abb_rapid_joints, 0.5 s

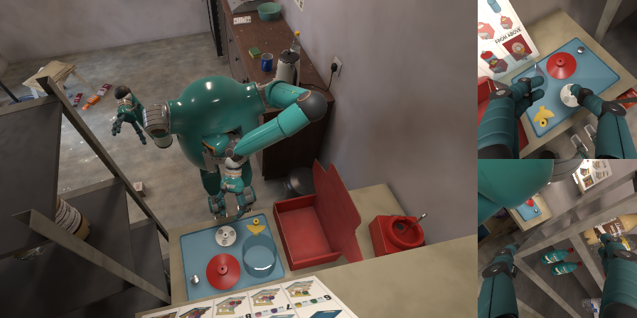R joints -13 5 144 138 147 -115 10, 1 -375 301, 97 5 -23, 22 -47 86, 126, tips 0 -75 146, 12 74 147, -12 74 147. L joints 131 38 -107 128 -126 57 5, 424 -50 218, 61 -29 -74, -58 -80 -17, 41, tips 0 29 145, 12 -28 146, -12 -28 147. Torso joints 472. Base. Camera 849 -73 1132, -58 11 -81, 26 97 -6
T_ROB_R: MoveAbsJ [-13.0,4.8,143.8,138.3,146.6,-115.0,9.9], vmax, fine, tool0;
T_ROB_R: g_MoveTo 126.1;
T_ROB_R: Set_thumb [0.0,-74.9,145.6];
T_ROB_R: Set_index [11.5,73.7,146.7];
T_ROB_R: Set_middle [-11.5,73.7,146.7];
T_ROB_L: MoveAbsJ [130.9,38.4,-106.5,127.8,-125.7,56.9,5.5], vmax, fine, tool0;
T_ROB_L: g_MoveTo 40.5;
T_ROB_L: Set_thumb [0.0,29.3,145.3];
T_ROB_L: Set_index [11.5,-28.5,146.5];
T_ROB_L: Set_middle [-11.5,-28.2,146.6];
Set_torso [472.2];
Set_base [0.0,0.0,0.0];

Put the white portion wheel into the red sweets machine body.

T_ROB_R: Set_index [11.5,73.6,146.8];
T_ROB_R: Set_middle [-11.5,73.6,146.8];
T_ROB_L: MoveAbsJ [117.6,21.8,-112.5,123.3,-147.3,68.3,19.3], vmax, fine, tool0;
T_ROB_L: g_MoveTo 41.2;
T_ROB_L: Set_thumb [0.0,29.5,145.3];
T_ROB_L: Set_index [11.5,-28.8,146.5];
T_ROB_L: Set_middle [-11.5,-29.0,146.6];
Set_base [-0.2,-0.1,0.0];
